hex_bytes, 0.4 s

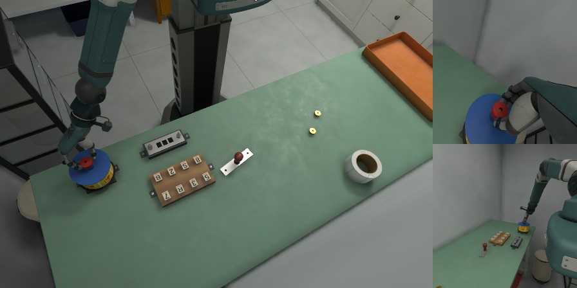R -343 772 329, 15 96 -22, -83 0 -56, 26, tips 13 25 124, 24 67 126, 6 65 124. Camera 890, 7 88 46, 100 -8 0

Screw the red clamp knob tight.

7F27FB8057569E59F1E0B81480C7FF800800800800800800
